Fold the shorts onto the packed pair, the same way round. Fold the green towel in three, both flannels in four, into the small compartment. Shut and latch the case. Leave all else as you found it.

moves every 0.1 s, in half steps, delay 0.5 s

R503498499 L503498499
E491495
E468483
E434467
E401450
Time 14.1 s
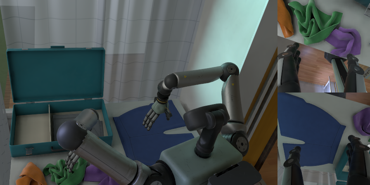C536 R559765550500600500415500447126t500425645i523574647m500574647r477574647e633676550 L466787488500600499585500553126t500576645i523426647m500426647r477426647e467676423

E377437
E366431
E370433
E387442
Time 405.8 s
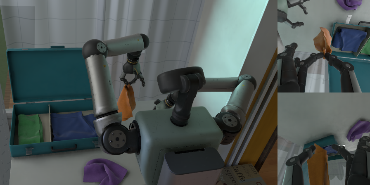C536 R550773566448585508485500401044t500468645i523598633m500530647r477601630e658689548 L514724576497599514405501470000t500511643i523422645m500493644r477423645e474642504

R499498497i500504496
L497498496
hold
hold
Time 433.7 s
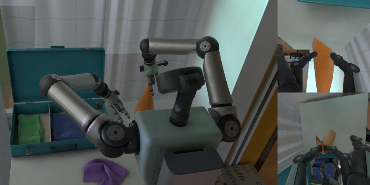C536 R545724587521596520528514405000t500488642i523577645m500506642r477589640e592637531 L508769577560576525471492595035t500527645i523398629m500474647r477398629e433682495

hold
hold
hold
hold
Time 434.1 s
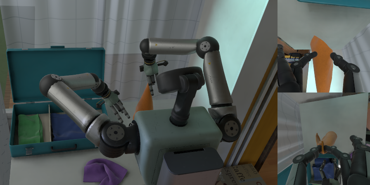C536 R545724587521596520528514405000t500488642i523577645m500506642r477589640e592637531 L508769577560576525471492595035t500527645i523398629m500474647r477398629e433682495

hold
hold
hold
hold
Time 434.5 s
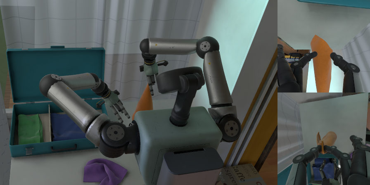C536 R545724587521596520528514405000t500488642i523577645m500506642r477589640e592637531 L508769577560576525471492595035t500527645i523398629m500474647r477398629e433682495

hold
hold
hold
hold
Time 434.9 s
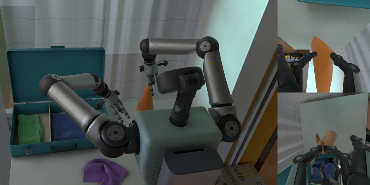C536 R545724587521596520528514405000t500488642i523577645m500506642r477589640e592637531 L508769577560576525471492595035t500527645i523398629m500474647r477398629e433682495

hold
hold
hold
hold
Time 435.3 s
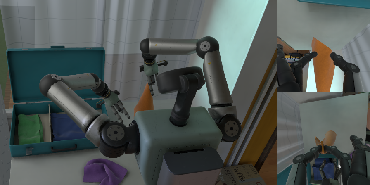C536 R545724587521596520528514405000t500488642i523577645m500506642r477589640e592637531 L508769577560576525471492595035t500527645i523398629m500474647r477398629e433682495

hold
hold
hold
hold
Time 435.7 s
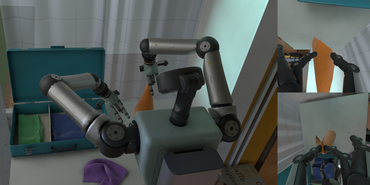C536 R545724587521596520528514405000t500488642i523577645m500506642r477589640e592637531 L508769577560576525471492595035t500527645i523398629m500474647r477398629e433682495

hold
hold
hold
hold
